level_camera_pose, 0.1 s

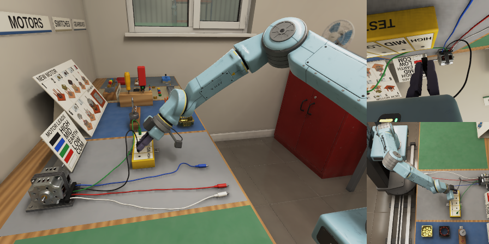R -135 354 541, -68 69 -24, 34 0 -94, 10. Camera 1231, 0 44 90, 100 -1 0
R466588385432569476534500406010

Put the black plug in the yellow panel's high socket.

R466588385432569476534500406000
